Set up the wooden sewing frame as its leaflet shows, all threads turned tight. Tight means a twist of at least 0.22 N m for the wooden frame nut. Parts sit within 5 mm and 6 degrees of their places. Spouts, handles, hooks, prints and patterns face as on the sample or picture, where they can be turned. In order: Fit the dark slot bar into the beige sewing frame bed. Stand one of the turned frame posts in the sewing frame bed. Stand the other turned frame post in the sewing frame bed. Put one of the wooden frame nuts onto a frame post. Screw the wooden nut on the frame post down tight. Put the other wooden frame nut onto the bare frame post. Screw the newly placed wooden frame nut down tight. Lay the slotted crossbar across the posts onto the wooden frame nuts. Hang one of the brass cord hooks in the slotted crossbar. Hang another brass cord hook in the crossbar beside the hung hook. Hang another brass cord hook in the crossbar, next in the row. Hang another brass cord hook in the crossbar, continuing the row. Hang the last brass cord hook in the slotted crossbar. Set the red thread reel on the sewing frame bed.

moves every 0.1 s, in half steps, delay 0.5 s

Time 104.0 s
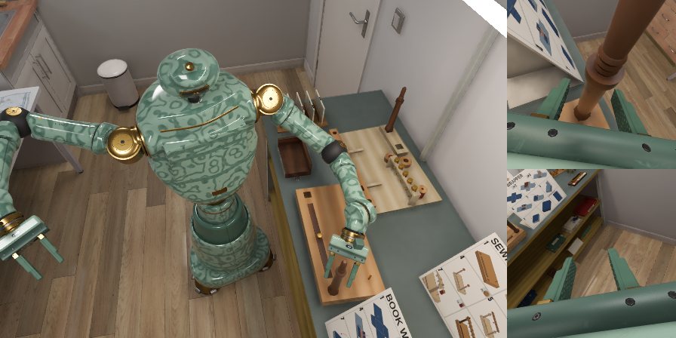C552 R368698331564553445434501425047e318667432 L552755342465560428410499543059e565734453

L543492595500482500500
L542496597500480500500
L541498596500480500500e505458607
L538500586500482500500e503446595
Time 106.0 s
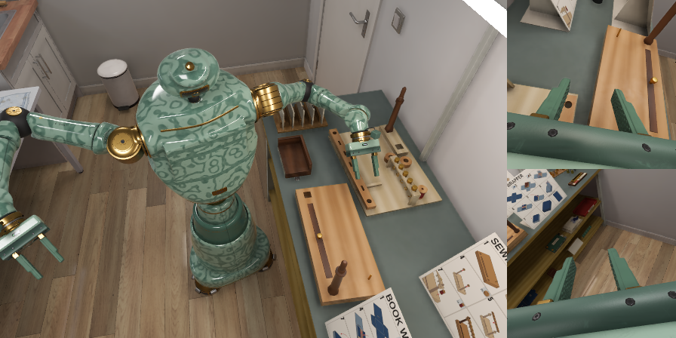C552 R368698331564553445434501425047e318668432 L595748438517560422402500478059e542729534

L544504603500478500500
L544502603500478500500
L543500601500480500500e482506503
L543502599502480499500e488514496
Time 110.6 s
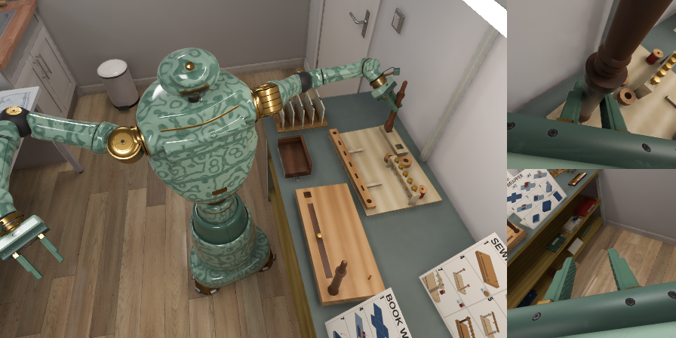C552 R368698331564553445434501425047e318667432 L640747516556561443428501430024e539722539

L415496426500538500500e475518501
L414494426500538500500
L414494428498538501500
L414496428499538503500
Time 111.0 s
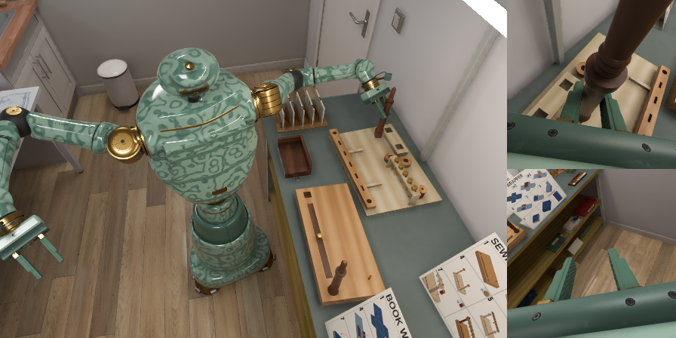C552 R368698331564553445434501425047e318667432 L624746503541561432414500449024e530725542

L414496428499536503500e490514495
L414496428498536501500e493526488
L414494428500538500500e498518490
L414494428500538500500
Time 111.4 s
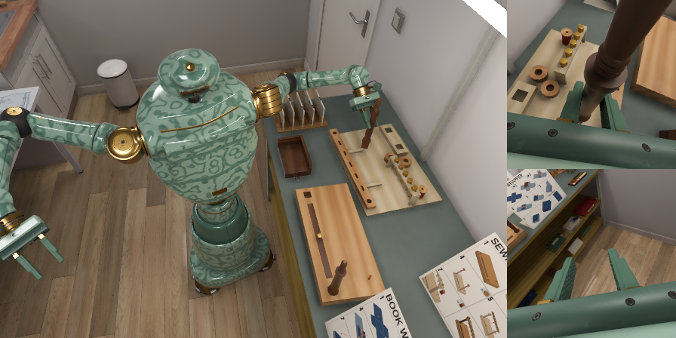C552 R368698331564553445434501425047e318668432 L605745486521561423403501474024e525727543

L416494432498536501500
L414496433498536501500
L413494431498538501500
L416494432500538500500
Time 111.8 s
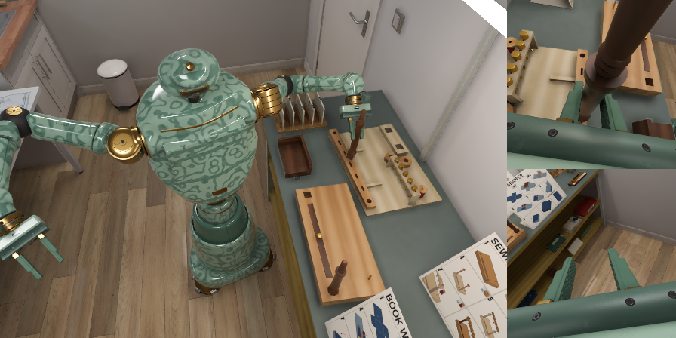C552 R368698331564553445434501425047e318667432 L584744469496561421400500505024e523730542

L416496432500536500500
L416496434498536501500
L418498437498536501500
L426506443500534500500
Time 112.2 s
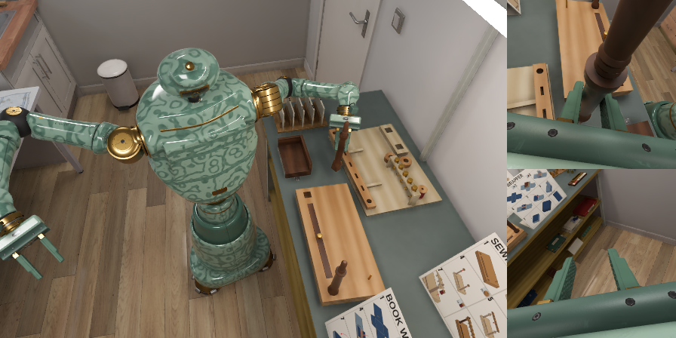C552 R368698331564553445434501425047e318667432 L565743454475561425405500532024e526731541

L441512452500530500500e548508469
L462518469498520501500
L482522486498512501500
L492514497
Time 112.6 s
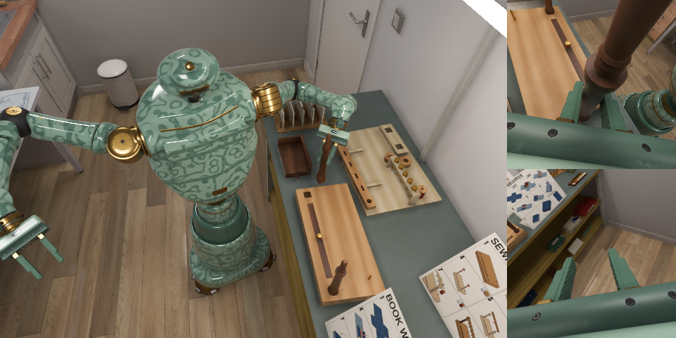C552 R368698331564553445434501425047e318667432 L549743442458561433415500553024e535731536

hold
hold
hold
L500506500
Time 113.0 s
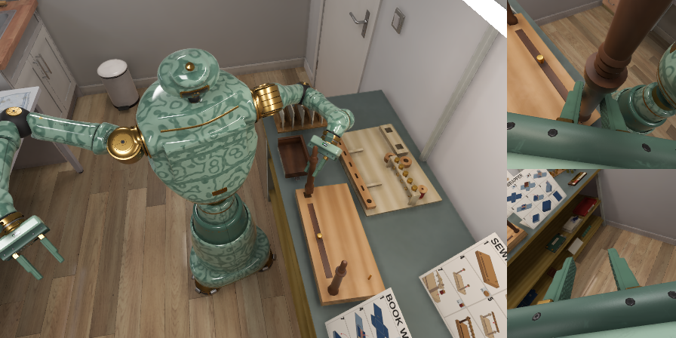C552 R368698331564553445434501425047e318668432 L540747434447560440425500566024e542732532

L498512501
L498514501
L500514500
L500514500
L500512500
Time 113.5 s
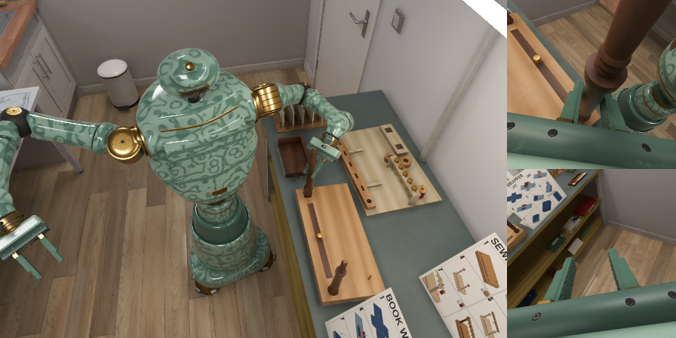C552 R368698331564553445434501425047e318668432 L539748434447560441426500567024e542732532

L498508501
hold
hold
L499514498
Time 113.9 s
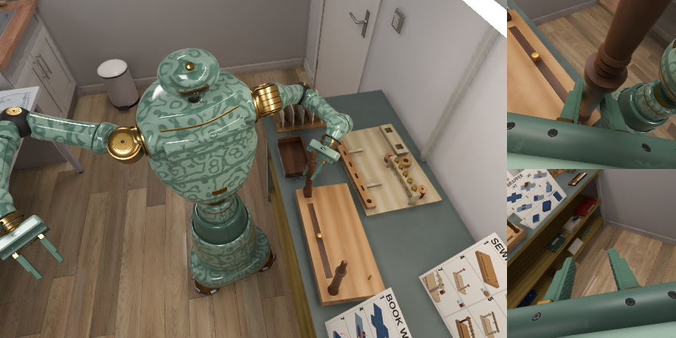C552 R368698331564553445434501425047e318668432 L539751434447560441426500567024e541733532

L499522498
L499526498
L499532498
L499534498
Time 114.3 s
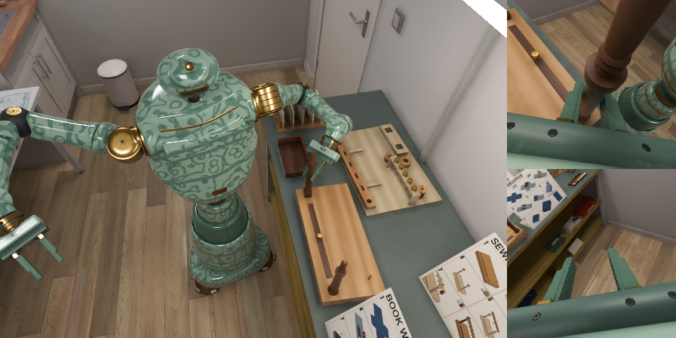C552 R368698331564553445434501425047e318668432 L539751435447560440426501567024e540733532

L497532499
L497530499
L499528498
hold
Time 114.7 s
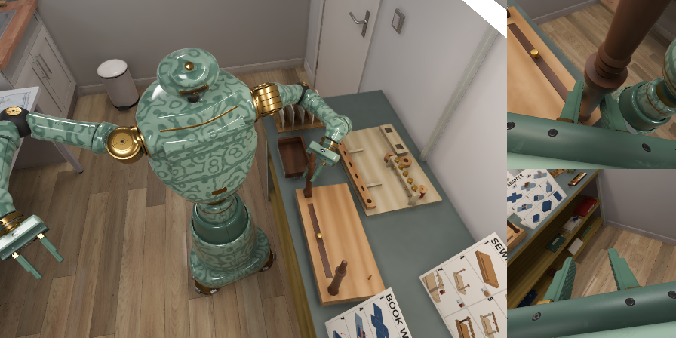C552 R368698331564553445434501425047e318668432 L539755435447560440426501567024e540733532

hold
L499508498
L497500499
L497498499
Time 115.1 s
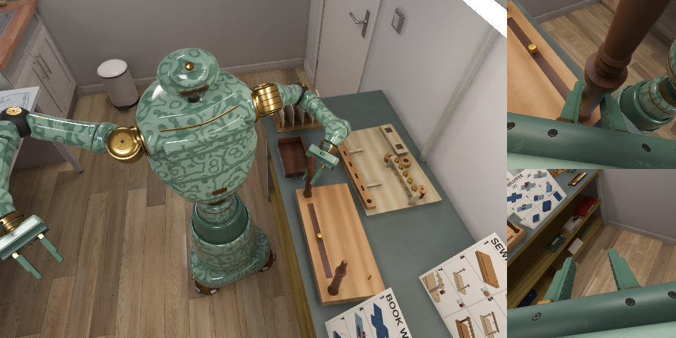C552 R368698331564553445434501425047e318668432 L539758435447560440426501567024e539734533

hold
hold
hold
L498498501501502502535
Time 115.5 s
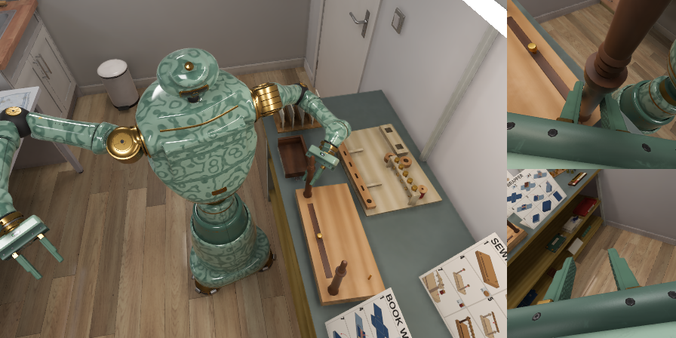C552 R368698331564553445434501425047e318668432 L539758435447560440426500567024e539734533

hold
L500498500500500500500
hold
L500500500
hold
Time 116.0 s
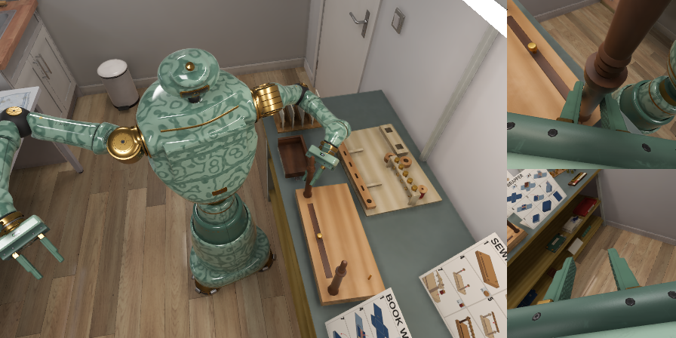C552 R368698331564553445434501425047e318668432 L539758435447561441426500567024e539733532

hold
L511488511
L522476524
L528468534
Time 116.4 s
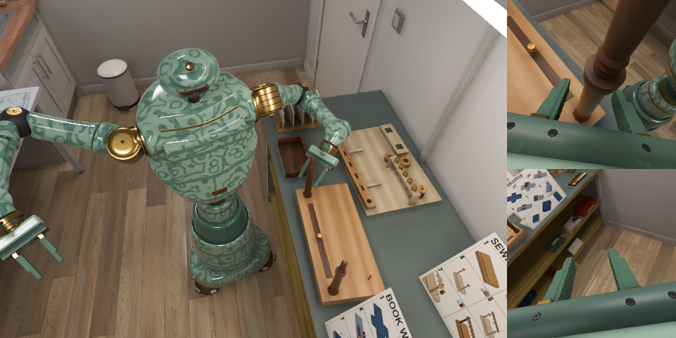C552 R368698331564553445434501425047e318668432 L539758434447561441426500567059e539733532

L536464538500498500500
L552472540502490499500
L572486541504480499500
L589500543507472497500
L598512542507468497500
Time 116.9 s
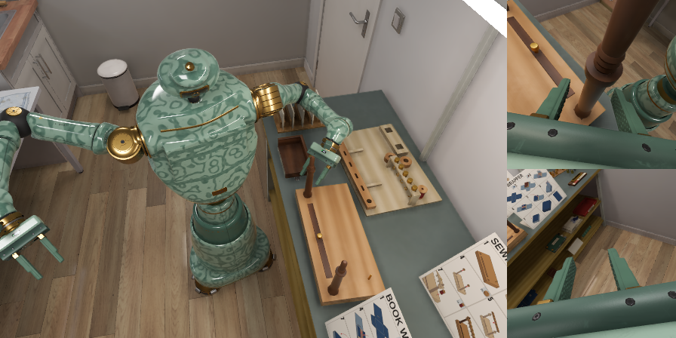C552 R368698331564553445434501425047e318668432 L543753439447561441426500567059e539731535

L603518539507466495500
L605520539509464495500
L603522539509466496500e509502495
L606522541509466496500
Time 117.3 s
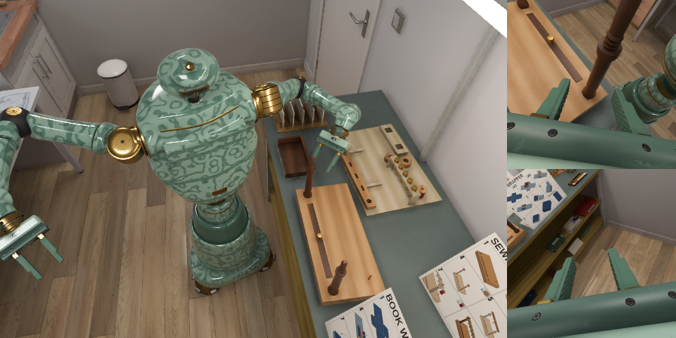C552 R368698331564553445434501425047e318668432 L556749447454562437419500559059e537727538

L606522541509464496500
L604522541509464496500
L604522541510466498500
L606522541510466498500
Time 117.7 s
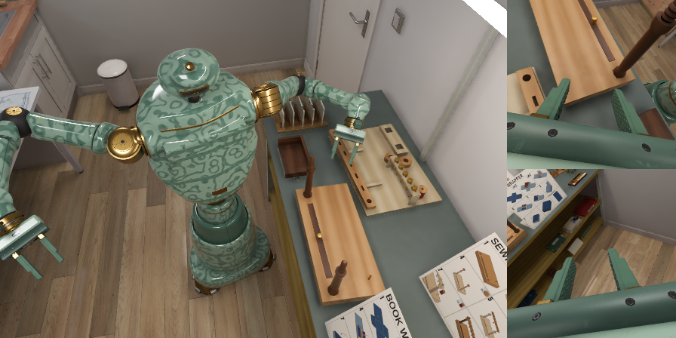C552 R368698331564553445434501425047e318668432 L581754457475568431406499533059e538726538

L606522542510464498500
L605522543508464499500
L605520543509464501500e541496467
L604524541511464500500
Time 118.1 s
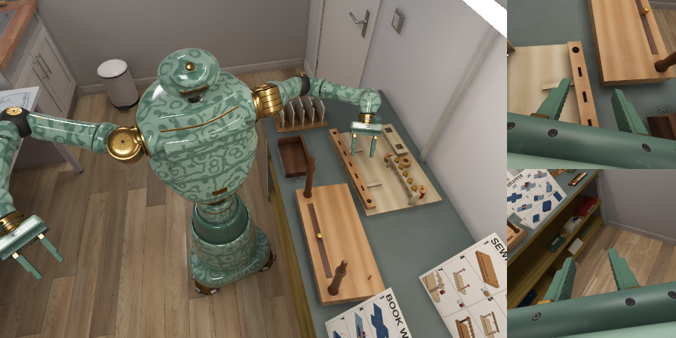C552 R368698331564553445434501425047e318668432 L601758465492572431401499511059e543724536

L600534536511464500500
L595546530511464500500
L579560515509468501500
L558566501507474502500
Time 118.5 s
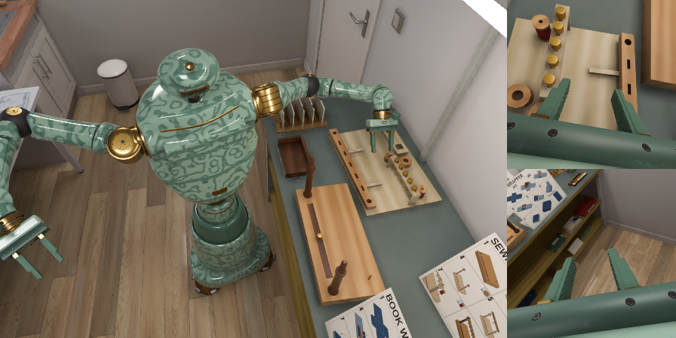C552 R368698331564553445434501425047e318668432 L627763475510577437402498482059e552723530

L536554494506480500500
L524558495
L522562496507492497500
hold
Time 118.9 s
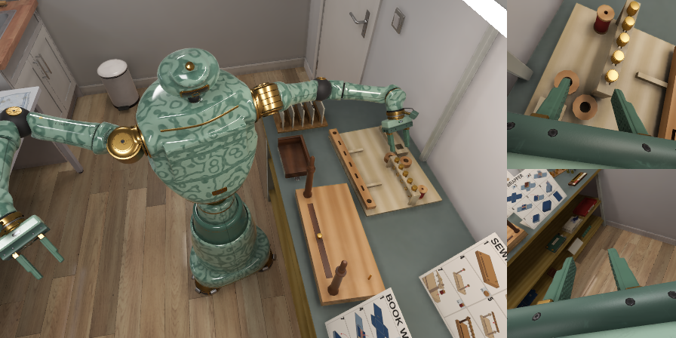C552 R368698331564553445434501425047e318667432 L645771481523580445408499460059e562721519

L514514497501500502500 B500500500
hold
R506496500
hold
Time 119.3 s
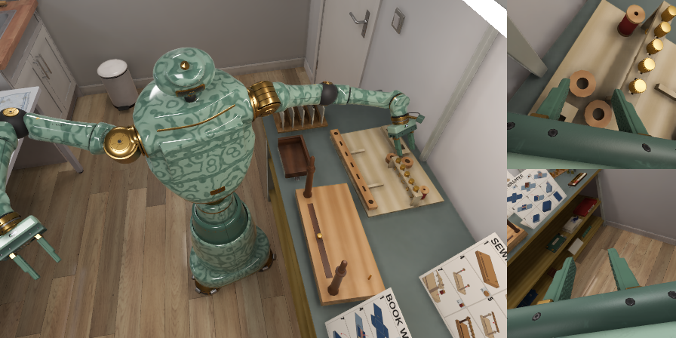C552 R366698331565553445434501425047e318667432 L649774481526580446412496452059e566721514

hold
L508516499506496493500
L515536494510494492500
L516544492508494493500
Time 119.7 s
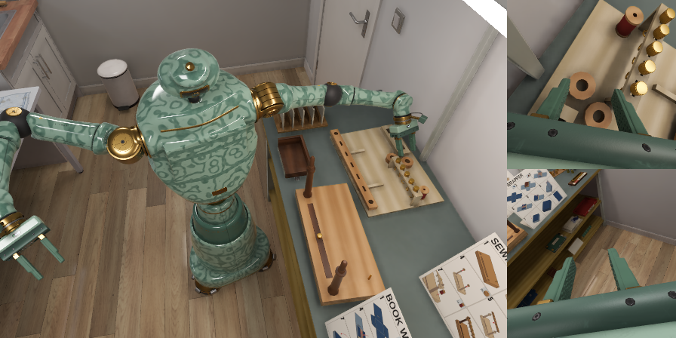C552 R369698331564554445434501425047e318668432 L651777480522580445412492453059e567720513

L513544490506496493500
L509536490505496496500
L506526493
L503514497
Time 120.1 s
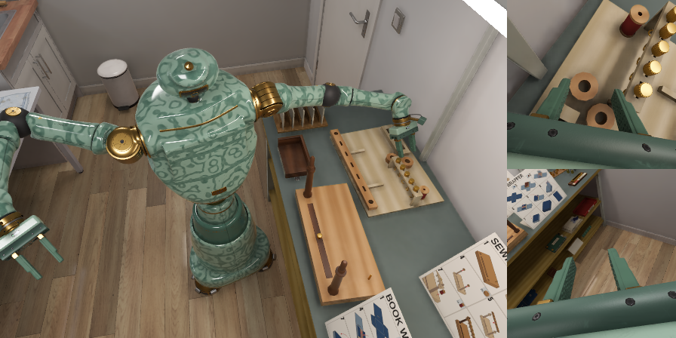C552 R368698331564553445434501425047e318668432 L652780480528581449413499450059e565722513

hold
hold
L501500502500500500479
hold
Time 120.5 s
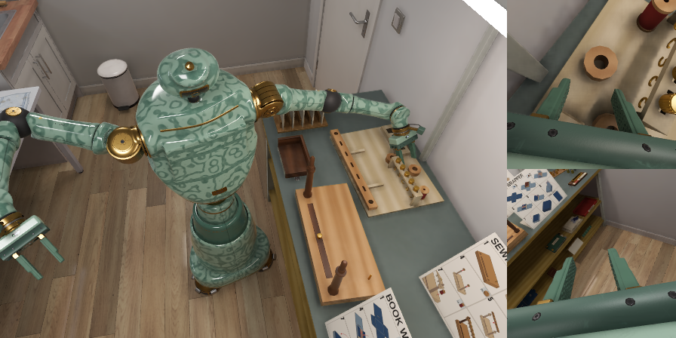C552 R368698331564553445434501425047e318667432 L654787478532582453415503448059e567725508

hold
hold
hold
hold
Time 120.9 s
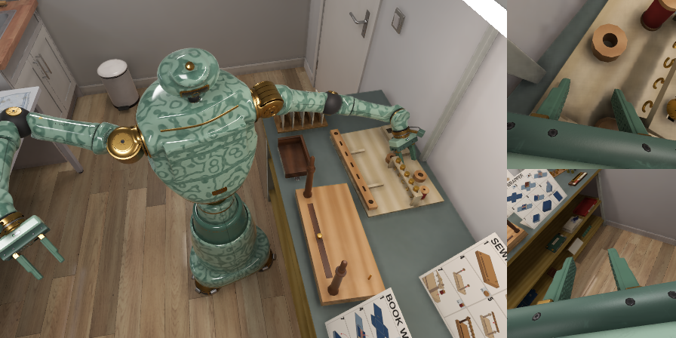C552 R368698331564553445434501425047e318667432 L654788478532582453415503448056e567726507

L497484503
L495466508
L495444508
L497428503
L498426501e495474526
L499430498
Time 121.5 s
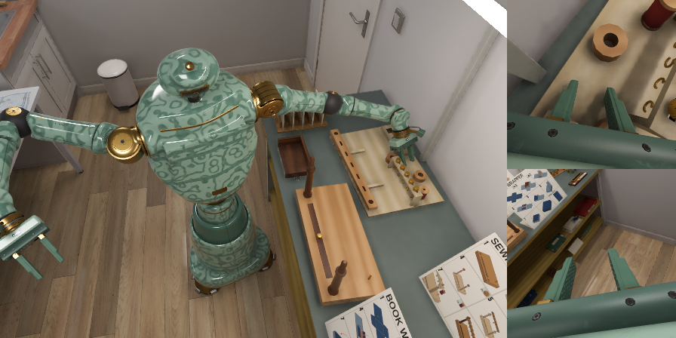C552 R368698331564553445434501425047e318668432 L654788478532582453415503448038e567725509

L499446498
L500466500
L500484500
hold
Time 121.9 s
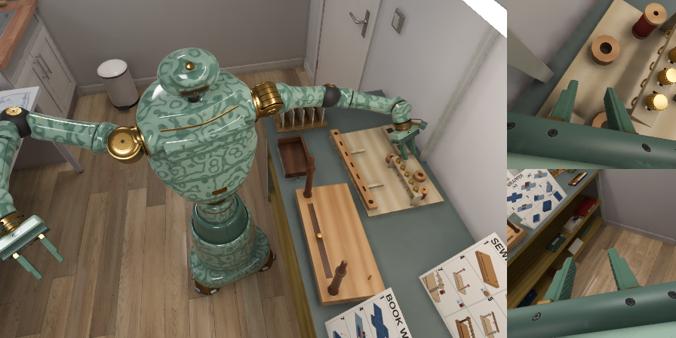C552 R368698331564553445434501425047e318667432 L654775479532582453415503448038e565720516

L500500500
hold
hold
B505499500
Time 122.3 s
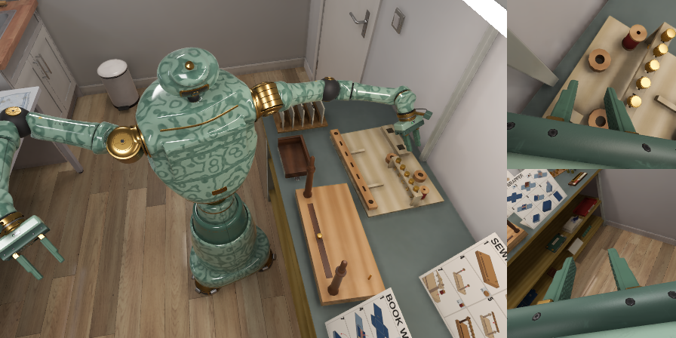C552 R368698331564553445434501425047e318667432 L654765479532582453415503448038e565716518

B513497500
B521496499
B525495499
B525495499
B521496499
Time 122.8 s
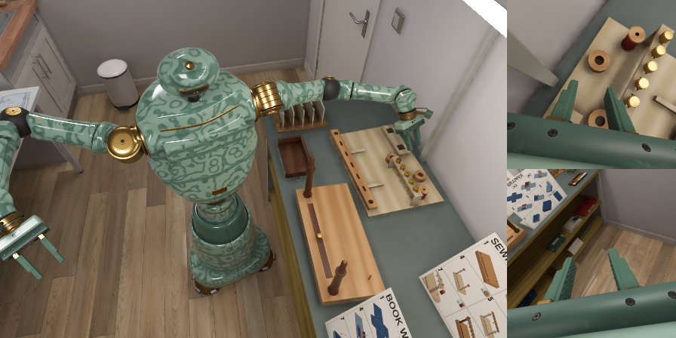C552 R368698331564553445434501425047e318667431 L654764478532582452415503448038e565716517

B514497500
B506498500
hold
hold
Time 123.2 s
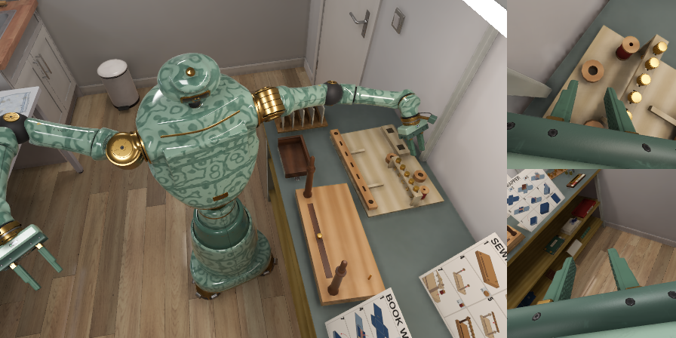C552 R370698321564553445434501425047e320667422 L656765469531582453415503448038e567716507

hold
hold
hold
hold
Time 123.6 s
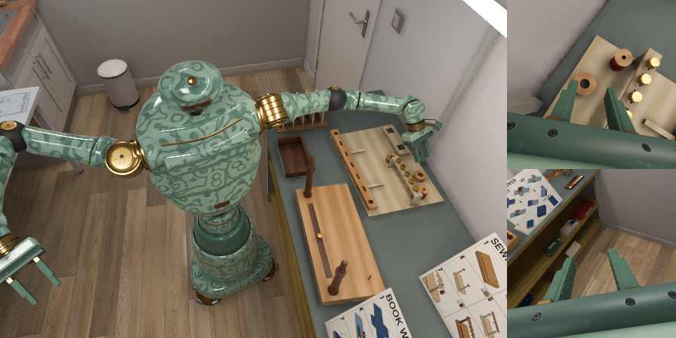C552 R371698316564553445434501425047e321667418 L657764463531582453415503448038e568716503

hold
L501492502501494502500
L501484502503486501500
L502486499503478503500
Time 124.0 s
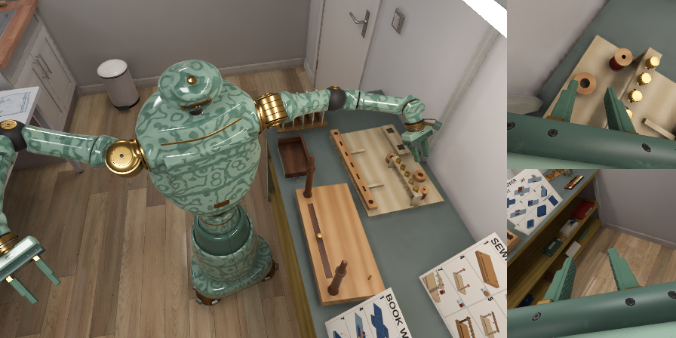C552 R371698316564553445434501425047e321667418 L657765463531582453415503448038e568716503

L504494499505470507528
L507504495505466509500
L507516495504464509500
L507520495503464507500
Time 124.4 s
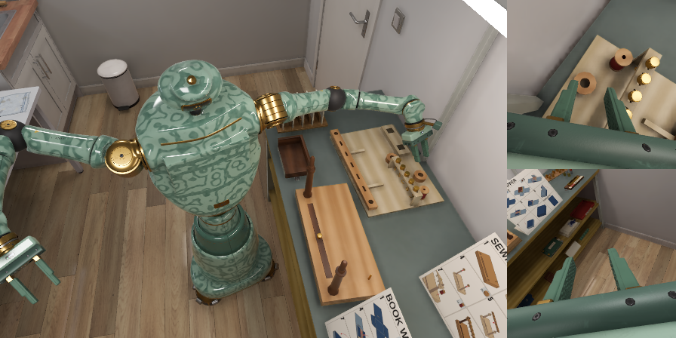C552 R371698316564553445434501425047e321667418 L657763464532583454416502445038e568716504

L507522495503464507500
L506524493503464507500
L504526494504464509500
L504526494504464509500
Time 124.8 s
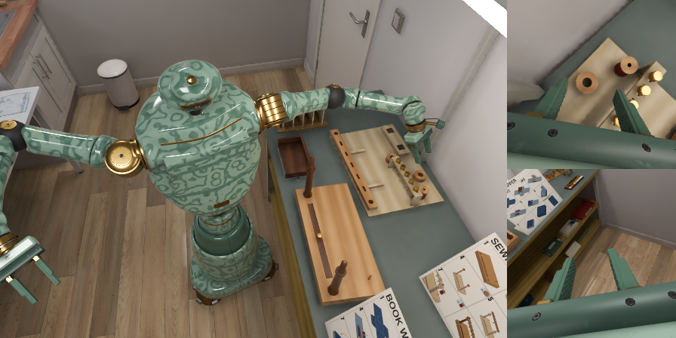C552 R371698316564553445434501425047e321667418 L658763463538586465431501428066e568715503

L505528496504464509500
L506528493504464509500
L505528496504464509500
L506530498503468507500e514500465
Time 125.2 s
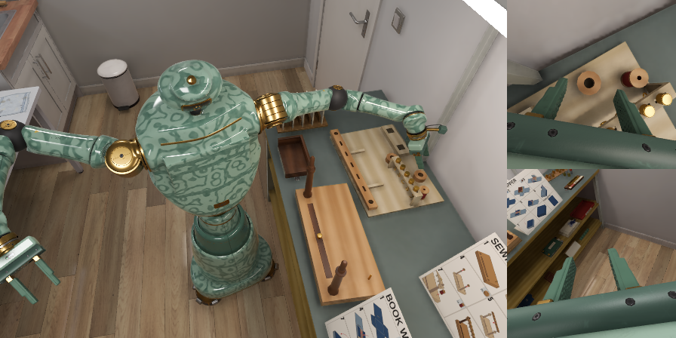C552 R371698316564553445434501425047e321667418 L659770462540590480457499410066e571714500

L504530500500472506500e513516463
L505524502500478506500e507514467
L503518501501486504500
L500510500
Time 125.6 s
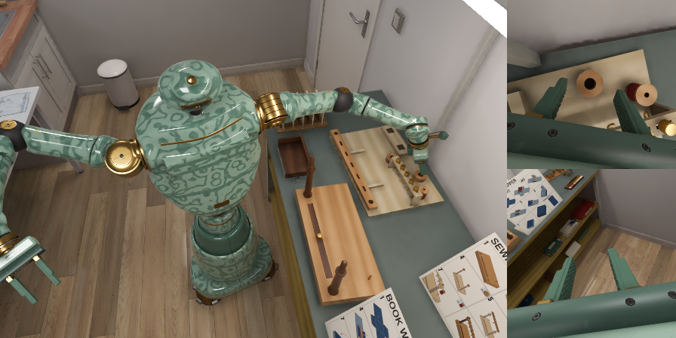C552 R371698316564553445434501425047e321667418 L660776460537593494483500401066e575711493

L500504500
hold
hold
L503508501
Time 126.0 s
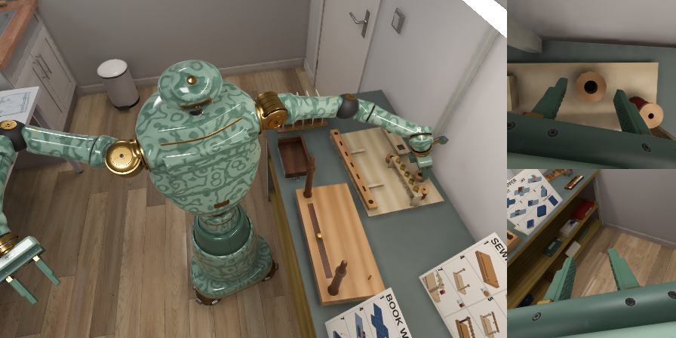C552 R371698316564553445434501425047e321667418 L661781461534594500500500400066e577714486

L506520500497500499500
L506526500
L506526500
L506522500
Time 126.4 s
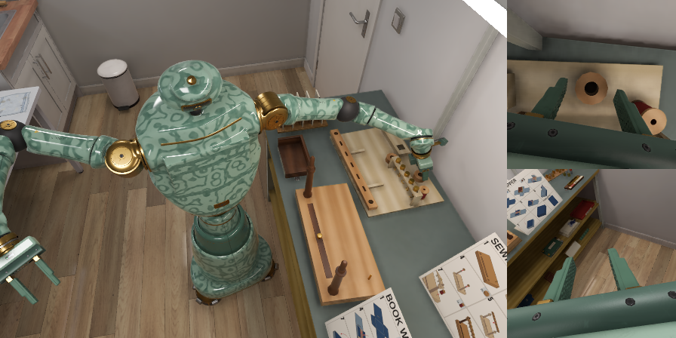C552 R371698316564553445434501425047e321667418 L661782461533594501501501400066e577715485

L504516499
L502508499
hold
hold
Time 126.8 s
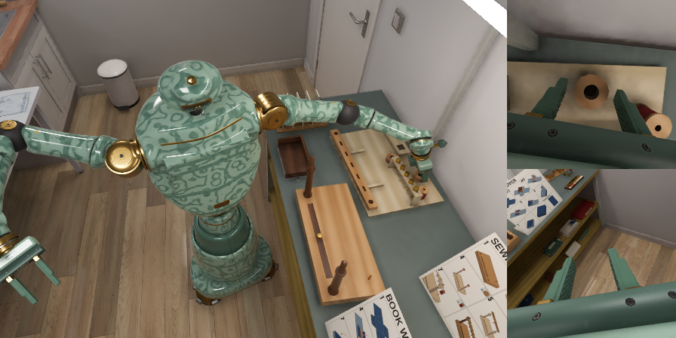C552 R371698316564553445434501425047e321667418 L663787461534594500501499400066e577718481

L501498502500500500472
hold
hold
hold
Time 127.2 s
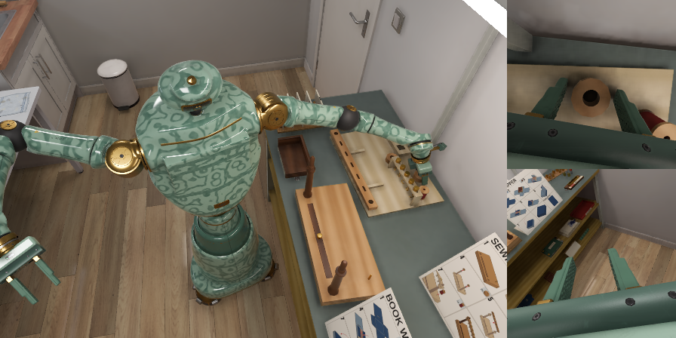C552 R371698316564553445434501425047e321667418 L663790460534594500501499400066e577720479

hold
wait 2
L498500501
hold
hold
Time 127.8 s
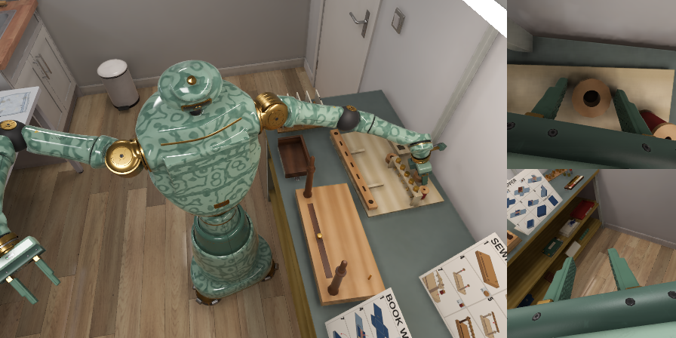C552 R371698316564553445434501425047e321667418 L663790460534594500501499400048e577720479

hold
L500484500
L499466498
L496446495500508500500
